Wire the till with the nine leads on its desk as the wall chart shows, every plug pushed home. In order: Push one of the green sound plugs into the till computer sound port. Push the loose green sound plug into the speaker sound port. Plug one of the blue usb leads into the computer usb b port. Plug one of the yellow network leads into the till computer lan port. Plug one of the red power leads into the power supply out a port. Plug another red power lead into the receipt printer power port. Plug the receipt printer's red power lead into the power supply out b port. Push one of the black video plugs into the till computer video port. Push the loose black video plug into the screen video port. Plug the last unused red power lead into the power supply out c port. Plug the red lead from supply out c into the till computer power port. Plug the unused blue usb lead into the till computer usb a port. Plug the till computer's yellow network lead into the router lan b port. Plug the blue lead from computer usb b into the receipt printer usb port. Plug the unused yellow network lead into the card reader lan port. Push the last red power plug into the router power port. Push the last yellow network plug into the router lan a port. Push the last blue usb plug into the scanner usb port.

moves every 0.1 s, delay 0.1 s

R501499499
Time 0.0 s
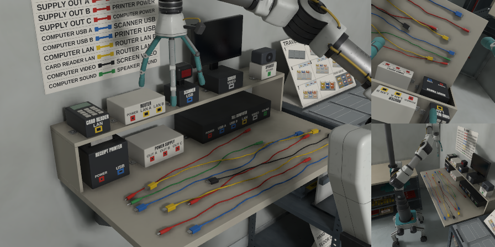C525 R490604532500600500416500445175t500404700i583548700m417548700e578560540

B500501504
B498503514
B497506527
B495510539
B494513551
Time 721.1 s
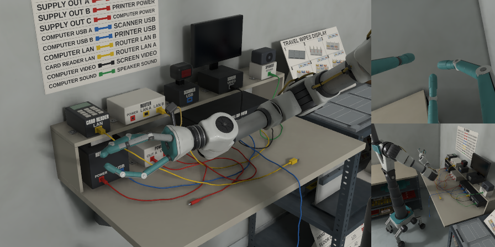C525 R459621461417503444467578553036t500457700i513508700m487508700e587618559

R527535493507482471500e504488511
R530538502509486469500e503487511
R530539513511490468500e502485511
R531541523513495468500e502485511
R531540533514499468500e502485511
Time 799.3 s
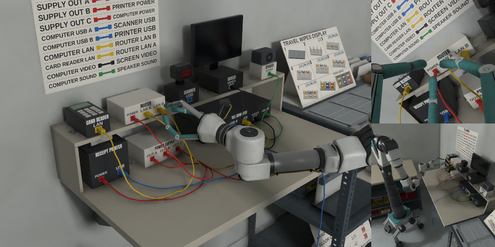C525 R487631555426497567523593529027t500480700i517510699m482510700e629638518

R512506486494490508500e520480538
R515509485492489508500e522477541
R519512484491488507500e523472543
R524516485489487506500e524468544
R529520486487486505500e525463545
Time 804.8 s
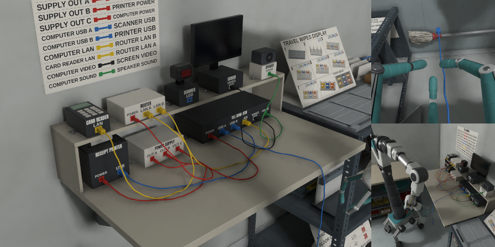C525 R631720557471588538404472491027t500480700i517510699m482510700e662573567

R491544496491538509500
R491544497492537509500e494540484
R490545499493536508500
R488545500493534508500
R486545503494528507500
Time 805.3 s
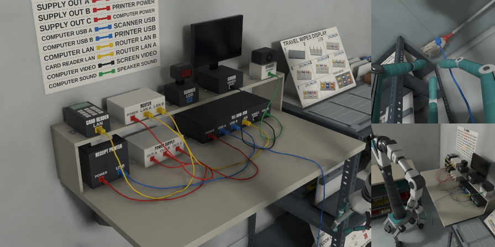C525 R628741556482590540420462547027t500480700i517510699m482510700e660592560

R485543507495520505500
R484539512496513503500
R483534515497508502500
R483526516
R483519516e485516492
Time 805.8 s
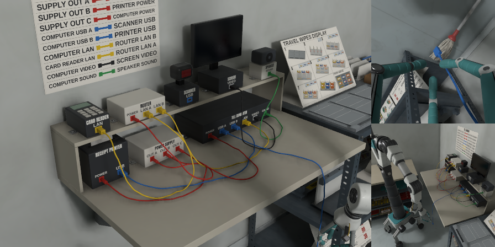C525 R621760562486591538438461569027t500480700i517510699m482510700e655609550

R485514516500501500500e486512495
R485511515
R491507510
hold
hold
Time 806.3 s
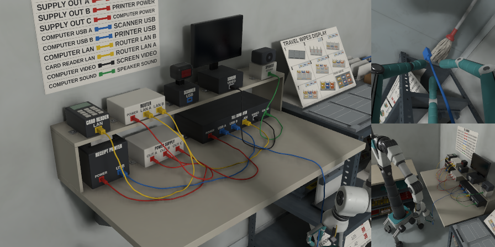C525 R616765567486591538439462569027t500480700i517510699m482510700e651613549

hold
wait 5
R500507499
R500516499
R500521499
R500519499
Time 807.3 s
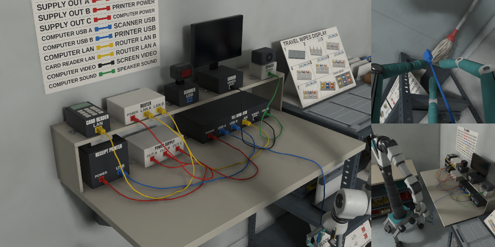C525 R616770567486591538439462569027t500480700i517510699m482510700e650617545

R500511499
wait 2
R500499499
hold
Rt500509500
hold
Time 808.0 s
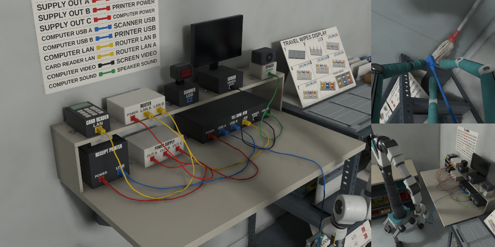C525 R616773567486591538439462569027t500480700i517510699m482510700e649619542

hold
hold
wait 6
Rt500502500i489493500m512493500
hold
hold
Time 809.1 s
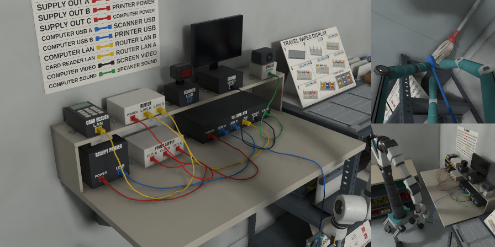C525 R616773567486591538439462569012t500490700i511506700m488507700e649619542

hold
Ri495499500m504498499
Ri493498499m506498498
Rt500501499i491498498m508497497
Rt500502499i490498497m510497496
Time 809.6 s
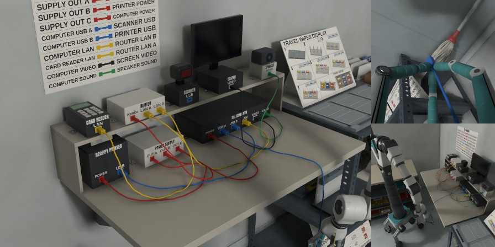C525 R616773567486591538439462569004t500491700i507503701m492503700e649619542

Ri490498496m512497495
Ri489498495m513497495
hold
hold
R504485497502495498500t500501501i498500500m502500500
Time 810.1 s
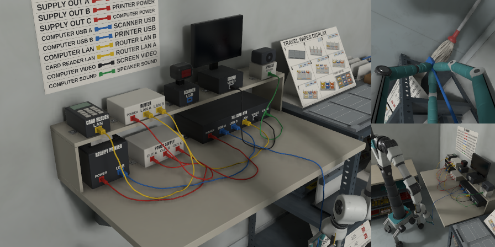C525 R616773567486591538439462569003t500491699i506503700m493503699e649619542

R508470494503491497500i497500499m503500500e509477521
R514455491505485495500m504500500e513464530
R515447490506482494500i494499498m506500499e514460531
R516447490507480493500t500501499i493498498m508499498e514461528
R514452491507479493500t500501498i491497497m509498497e511465523
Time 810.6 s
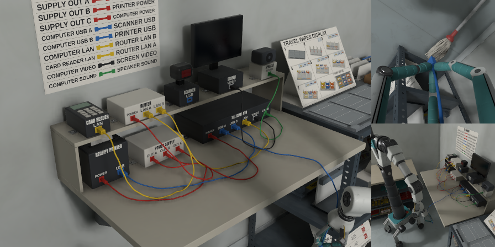C525 R620758565485590541425462554004t500491700i507504700m493504701e654605554

R511459493506478494500
R508464496506478494500
R507468497506478494500
R506470496505478494500
R507470496505478494500
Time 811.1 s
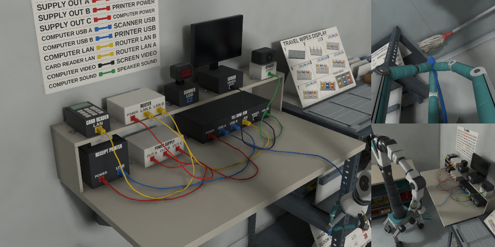C525 R625741563479588543408467523003t500491699i507504700m494504700e657593561

R507470497505478494500
R507470497505478494500
R506470497505478494500
R506469497505478494500
R507469496505478494500
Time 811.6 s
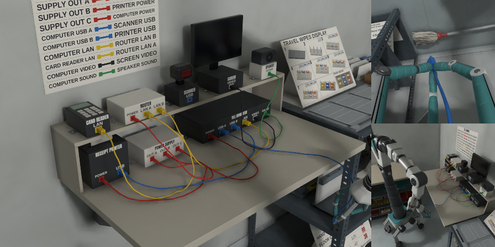C525 R627728561473587542404476488003t500491699i507504700m494504700e659581565

R507470497505478494500
R506470497506478494500
R505471499507478495500
R504471500507478496500
R502471503508478497500
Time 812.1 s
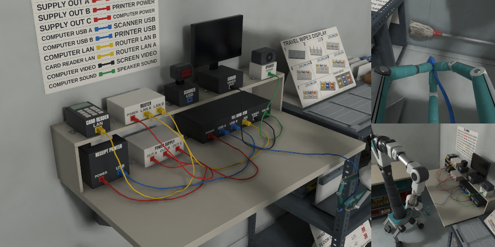C525 R629716560468586540410486458003t500491699i507504700m494504700e661572568

R501472504509479498500
R500472505509479499500
R500473505509479499500
R500473506510479499500
R501473506510479498500
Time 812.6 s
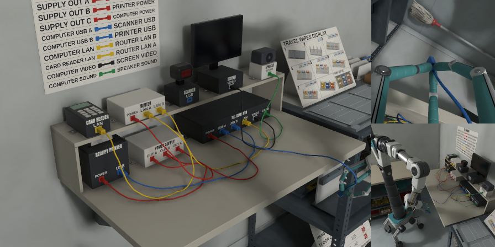C525 R630704563459582539428497430003t500491699i507504700m494504700e661562570

R501472506510478498500
R501472506509478499500
R500473506509478499500
R500473506510479499500
R500473506510479499500
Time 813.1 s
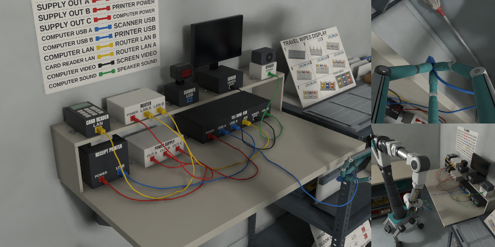C525 R629691566447578534458511410003t500491699i507504700m494504700e661549571

R500473506509479499500
R500474506509480499500
R500476506508481499500
R499480504507485499500e501482498
R500485503505488499500
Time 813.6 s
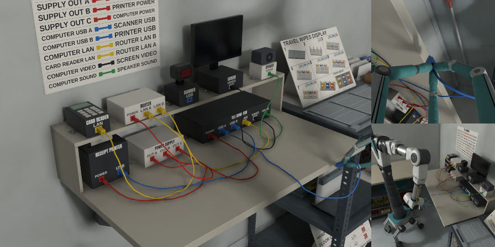C525 R629680568439575528487525404003t500491699i507504700m494504700e659539571

R499490501
hold
hold
hold
R492494501505498500500
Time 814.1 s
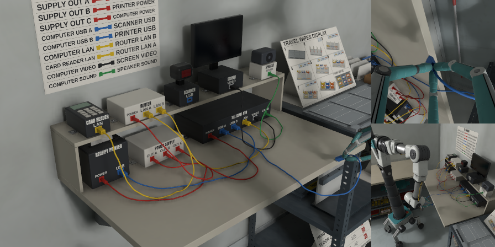C525 R629677569438574525495528404003t500491699i507504700m494504700e660536571

R482489503510496501500
R471483505515494501500
R465480506518492502500
R461478508520491502500
R460477508521491502500
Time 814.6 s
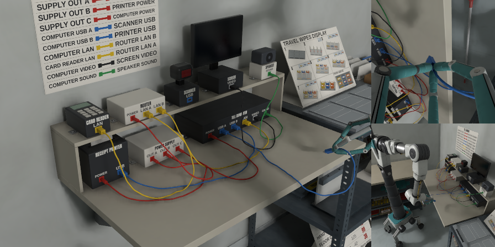C525 R619671572435568533502545411003t500491699i507504700m494504700e660535570

R460477508521491502500
R460476508521491502500
R460477509521490502500
R460477509521490502500
R460477509521491502500
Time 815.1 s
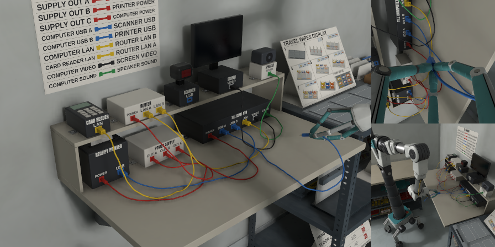C525 R599659577427553543513573433003t500491699i507504700m494504700e660535570

R458477508520491502500
R453477507520493502500
R447477507520494501500
R441478504517498500500
R438479502514500499500
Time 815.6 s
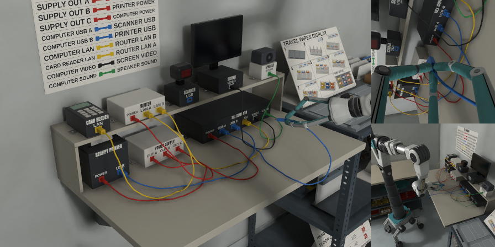C525 R577648582422538549518590459003t500491699i507504700m494504700e660539571

R436481499512503498500
R436482498511504497500
R435483497510505497500
R436484498509505497500
R435486500509506498500
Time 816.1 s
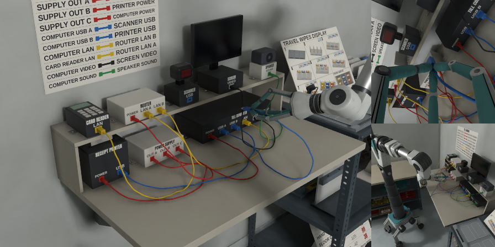C525 R549640583426532560520594473003t500491699i507504700m494504700e656554573

R436490504508506499500
R438499511506508501500
R443507518504508502500
R452511522502507503500e467542495
R462511523501506503500
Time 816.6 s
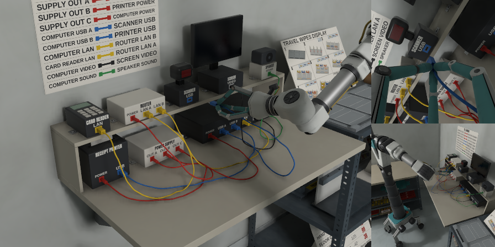C525 R525640589433527569517596479003t500491699i507504700m494504700e646576572

R472508521
R480505517
R489502511
hold
hold
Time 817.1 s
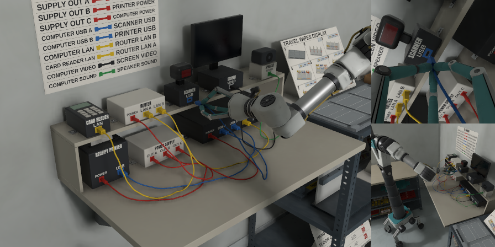C525 R514643597435525572514597479003t500491699i507504700m494504700e637585570

hold
hold
hold
R501498498
hold
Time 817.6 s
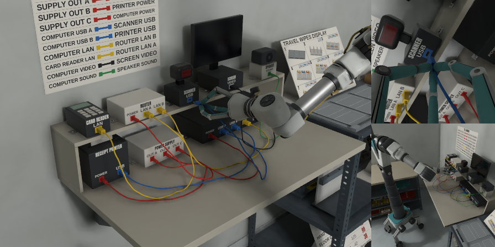C525 R514643597435525572514597479003t500491699i507504700m494504700e637585570

hold
R501499498
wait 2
R498498502500500501500
R496499505500499502500
R494499508
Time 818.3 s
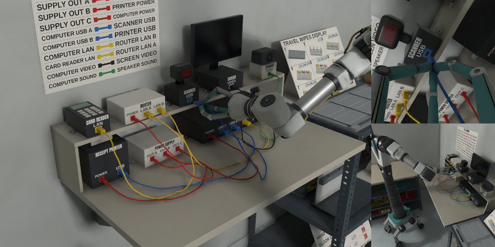C525 R514643598435525572514597479003t500491699i507504700m494504700e637585570

R494500507499498502500
R494499506
R495499505500498501500
R497498502500499501500
hold
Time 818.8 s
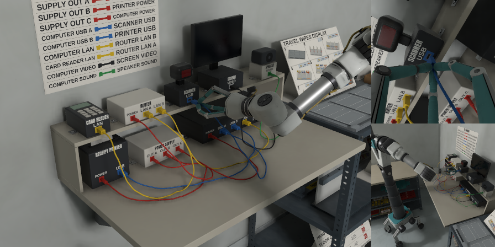C525 R511644601433524570512597478003t500491699i507504700m494504700e637585570

hold
hold
R500498499
R500498500
R499498501
hold
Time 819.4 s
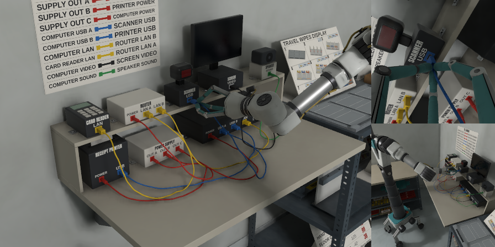C525 R511644602433524570512597478003t500491699i507504700m494504700e637585571

R499498500
R499498500
R498498501
R498498502
Rt500500501i498499499m501499498
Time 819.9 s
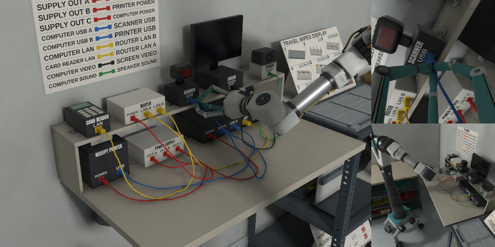C525 R510644602433524570512597478003t500491699i507504700m494504700e636585571

Rt500500502i497499499m502498498
Rm502497498
Ri496499499m505497497
Rt500502500i495498499m507496497
Rt500502498m509496497
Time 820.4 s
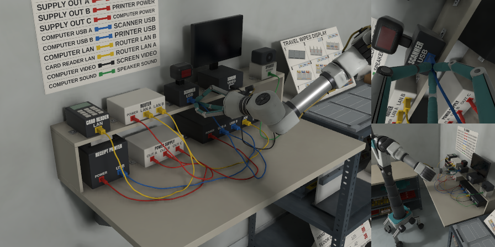C525 R510644603433524570512597478004t500491701i506504699m492504699e636585571

Rt500503497i494498499m511496497
R498498501t500503496m513496497
R498498503m514496497
R497498504i492497498
R497498504t500502501i490497498
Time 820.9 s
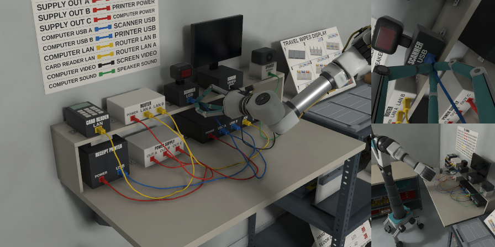C525 R510644603432524570512597478002t500492697i508504700m495504700e636585571

R497497505t500501503i487496497m511495496
R497498505
hold
hold
Rt500500498i496500498m499499499
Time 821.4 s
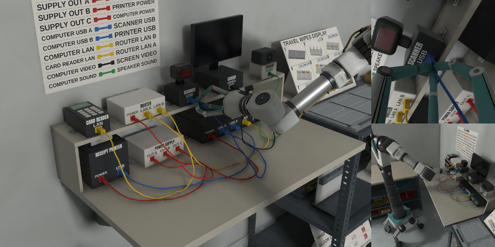C525 R510644603432524570512597478003t500491701i508503701m495504700e636585571

Rt500500497i495500497m498499498
Rt500500496i493499495m498499497
R496497503t500500498i493498496m500498497
R496497503t500500501i494497498m504497498
R495497503t500501503i496496501m509496500
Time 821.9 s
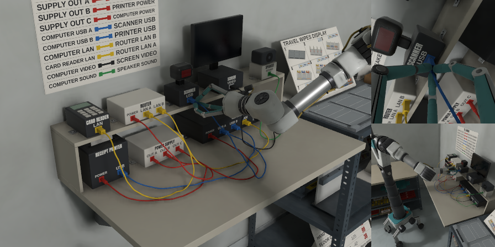C525 R509644604432524570512597478004t500491697i503504696m490504698e636585571

R495497504
R494497505i503499503m506499501
Ri505499504m509499500
Ri506499504m512498499
R497498504i505497505m513496498
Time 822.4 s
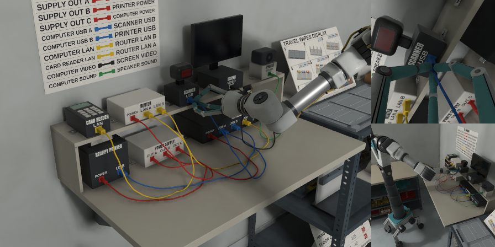C525 R509644604432524570512597478004t500491700i506504700m493505701e635585571

Rm513495496
Ri501495501m512494493
hold
hold
R498497504
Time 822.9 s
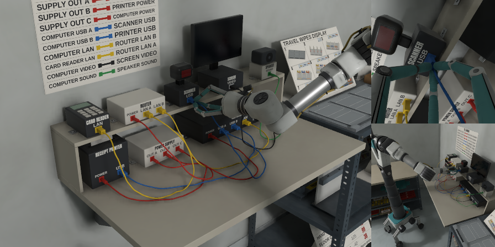C525 R509644604432524570512597478003t500491700i508503700m495504700e635585570

R499497502t500501499i496501498m498499499
R500497500i494501497m497499499
R501497498t500502498i493501496m497498499
R502498496i493500497m500497499
Rt500502499i494498497m504496498
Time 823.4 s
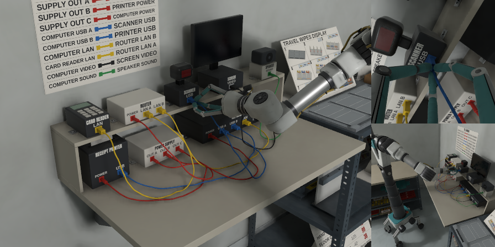C525 R509644604433524570512597478004t500492698i505505698m491504700e636585571

Rt500502501i495496499m508496499
hold
hold
hold
Rt500500499i501497500m504502498
R500497498i501496500m506503496
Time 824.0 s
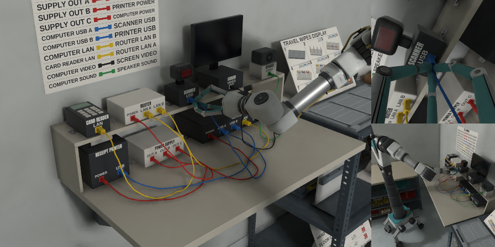C525 R509644604433524570512597478003t500491700i505505699m492502701e636585570

Rt500501498i501495500m507503496
R500497498t500502498i498494499m507501496
Rt500503499i496494499m504498499
Ri493495498m501495501
hold
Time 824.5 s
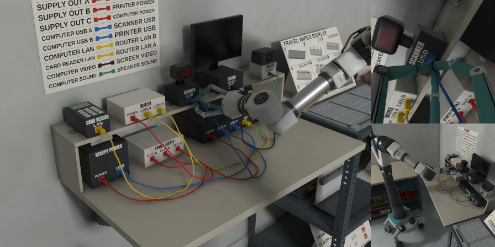C525 R509643603433524570512597478004t500491698i508502701m498506697e636585570

hold
hold
Rt500501501i496502497m495497501
Rt500486500i513509499m484507500
Rt500485499i512508498m488506498
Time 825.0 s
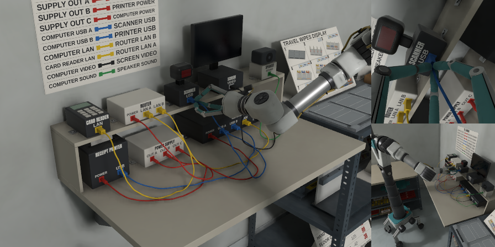C525 R509643603433524570512597478009t500488700i509505699m491505700e636585570

Rt500485499i516508500m488510498
Rt500498500i504502500m496503500
Rt500504501i499500501m499500502
Ri495498501m502497502
Ri496499500
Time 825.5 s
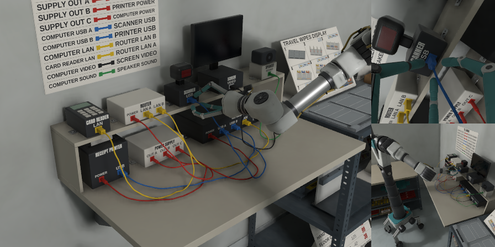C525 R509643603432524570512597478030t500479699i519511700m482512700e636585570

hold
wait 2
R506490492
R513481486
R523469481
R531462480499499500500
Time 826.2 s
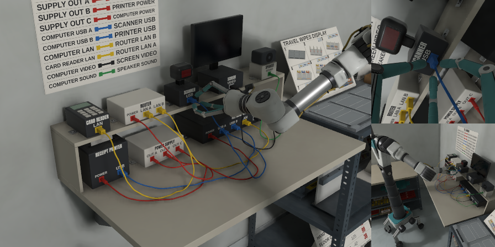C525 R510641601432524570512597478027t500480699i517510700m483510700e637584571

R539460481498498501500
R545463482497498501500
R548466483496498501500
R549467482496498500500
R549467482496497500500
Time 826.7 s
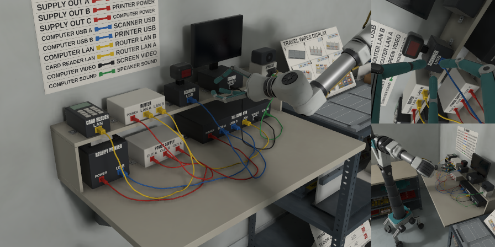C525 R529624593430526567511596474027t500480699i517510700m483510700e653558573

R549467483496497501500
R545469484496498501500e525430486
R541473486496498501500
R532478488497499500500
R524484491498499500500
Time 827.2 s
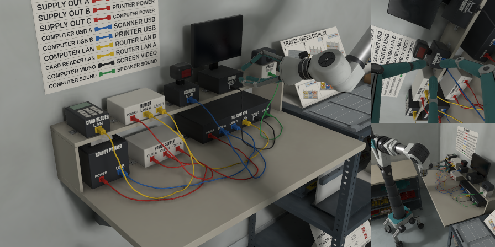C525 R549611586428530563512594469027t500480699i517510700m483510700e663529568

R513490494
R506495497
hold
hold
hold
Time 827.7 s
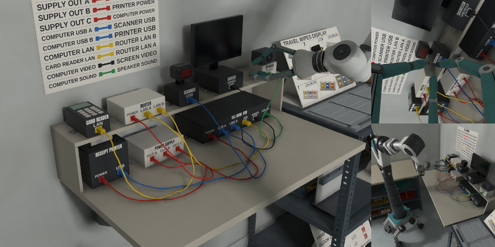C525 R554608584427531562512594467027t500480699i517510700m483510700e665523566

hold
hold
R499500499
hold
hold
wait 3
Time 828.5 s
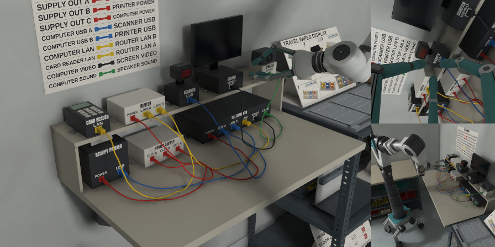C525 R554609584427531562512594467027t500480699i517510700m483510700e664524566

hold
hold
hold
hold
hold
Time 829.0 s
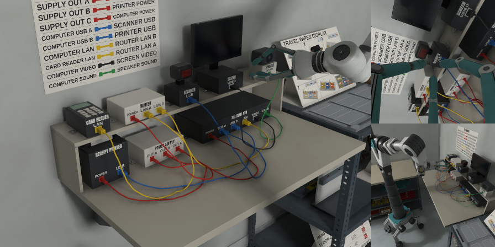C525 R554609584427531562512594467027t500480699i517510700m483510700e664524566

done
